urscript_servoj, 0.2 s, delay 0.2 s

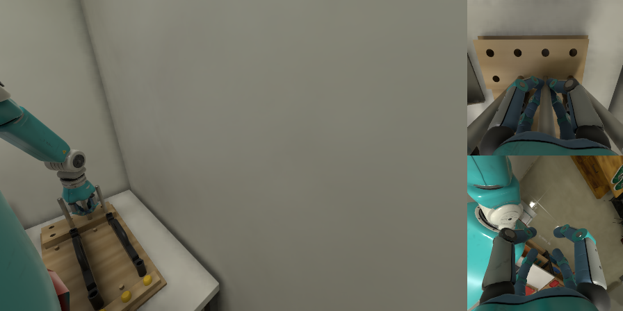R joints 146 66 -20 114 21 113 143, -81 -307 771, -1 -19 -98, -100 0 1, 40, tips 0 -27 123, 27 0 123, 0 27 123, -27 0 123. L joints 9 78 -74 48 -54 30 0, 150 788 74, 0 18 -98, 71 70 12, 5, tips 0 12 123, 11 0 122, 0 -7 121, -8 0 121. Torso joints 669. Base. Head 43 23. Camera 143 63 500, 67 63 -39, 68 -73 0
servoj([2.5416, 1.1555, -0.3433, 1.9933, 0.3731, 1.9715, 2.4906]) # right
rq_move(174) # right
set_thumb([0.000, -0.027, 0.123]) # right
set_index([0.027, 0.000, 0.123]) # right
set_middle([0.000, 0.027, 0.123]) # right
set_ring([-0.027, 0.000, 0.123]) # right
servoj([0.1487, 1.3654, -1.2849, 0.8339, -0.9462, 0.5186, -0.0025]) # left
rq_move(244) # left
set_thumb([0.000, 0.012, 0.123]) # left
set_index([0.011, 0.000, 0.122]) # left
set_middle([0.000, -0.007, 0.121]) # left
set_ring([-0.008, 0.000, 0.121]) # left
set_torso([0.669])
set_base([0.000, 0.000, 0.0000])
set_head([0.7488, 0.4010])

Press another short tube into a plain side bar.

rq_move(173) # right
servoj([0.1540, 1.4963, -1.3109, 1.0004, -0.9704, 0.5031, 0.0737]) # left
rq_move(255) # left
set_thumb([0.000, -0.011, 0.107]) # left
set_index([-0.018, 0.001, 0.099]) # left
set_middle([0.000, 0.018, 0.101]) # left
set_ring([0.018, 0.001, 0.101]) # left
set_base([0.000, 0.000, -0.0001])
set_head([0.7461, 0.4014])
